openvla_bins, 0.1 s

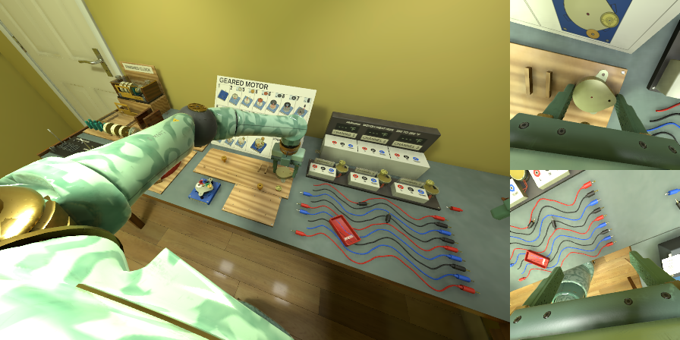R 526 104 308, 0 67 74, 87 37 -33, 110. L 119 7 683, 0 67 74, 94 25 -23, 67. Base. Camera 531, 0 -67 -74

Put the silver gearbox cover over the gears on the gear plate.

128 128 128 128 128 128 255 128 128 128 128 128 128 133 128 128 128
